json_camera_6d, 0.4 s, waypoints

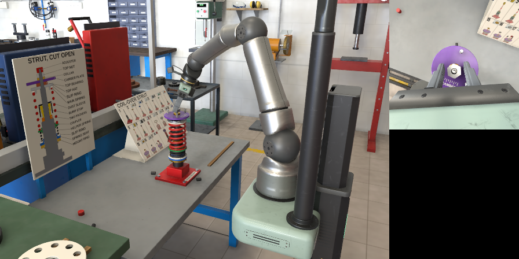R -82 -94 1537, -40 86 31, 1 -34 94, 39. Base. Camera 1483, -1 -94 -34
{"arm": {"position": [-0.082, -0.094, 1.537], "rotation": [-0.915, -0.384, -0.126, 0.012, -0.338, 0.941], "gripper": 0.039}, "base": [0.000, 0.000, 0.000]}

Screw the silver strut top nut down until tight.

{"arm": {"position": [-0.081, -0.093, 1.536], "rotation": [-0.936, -0.148, -0.319, -0.258, -0.326, 0.909], "gripper": 0.039}, "base": [0.000, 0.000, 0.000]}
